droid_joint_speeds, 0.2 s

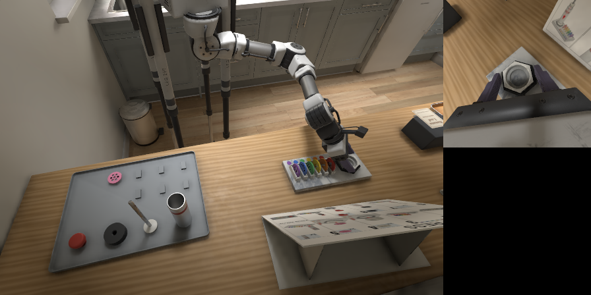R joints -75 77 92 106 146 81 -78, 803 283 929, 50 49 -71, 69 -72 -1, 70. Torso joints 686. Base. Camera 979 -298 1533, -56 27 -78, 45 89 -1

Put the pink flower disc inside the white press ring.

[0.00, 0.11, -0.13, 0.22, -0.17, 0.07, 0.12, 0.37, 0.000, 0.000, 0.000, 0.00]
